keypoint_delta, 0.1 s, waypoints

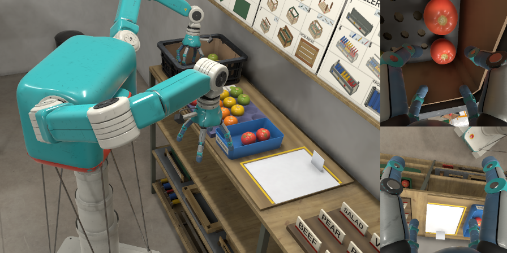R 71 726 971, 0 100 0, 23 0 97, 126, tips 0 -73 123, 72 0 123, 0 72 123, -72 0 123. L 32 886 1784, -9 98 -20, 91 -1 -42, 79, tips 0 46 123, 46 0 123, 0 -46 123, -46 0 123. Base. Camera 1011, 2 57 82, 100 -4 0

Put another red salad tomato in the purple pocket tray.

R501501501m500500500 L498520500502500502499499494t500500500i500500500m500500500r500500500 B501500500
